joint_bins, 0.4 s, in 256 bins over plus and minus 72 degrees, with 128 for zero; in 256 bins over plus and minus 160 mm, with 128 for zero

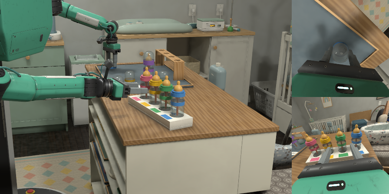R joints 59 39 -92 109 -36 -26 -80, 605 10 974, 67 73 -14, 74 -67 0, 64. L joints 97 128 -117 109 -102 71 -137, 168 698 886, -1 1 -100, -86 51 1, 52. Torso joints 695. Base. Camera 1116 -1316 1385, -33 90 -30, 94 35 1

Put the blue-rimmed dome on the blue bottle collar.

128 128 128 128 128 128 128 148 129 121 134 144 127 138 152 116 128 128 128 128
